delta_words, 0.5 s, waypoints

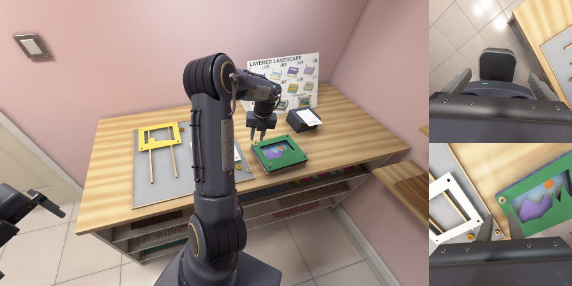R 180 576 555, 0 100 -1, 99 0 -11, 28. L -362 399 105, 0 100 0, 43 0 90, 110. Base. Head -64 48. Camera 691, 0 74 67, 100 0 0

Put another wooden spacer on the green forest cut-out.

R left 18 near 48 cw 33 L right 0 tipaway 0 E501500
